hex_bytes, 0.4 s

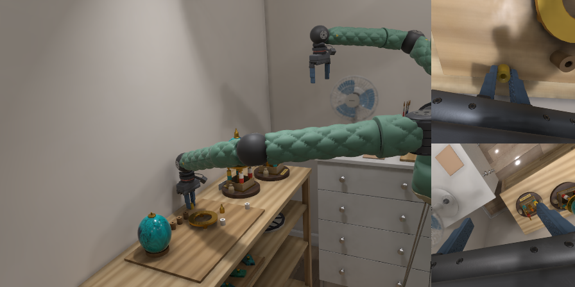R 484 315 1913, 0 100 0, -74 0 -67, 110. L -189 792 1625, 0 100 0, -63 0 -78, 21. Base. Camera 1644, -3 30 95, 100 9 0

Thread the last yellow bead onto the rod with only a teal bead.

800800800800800800000A0D6D762A807807800DCB800800800
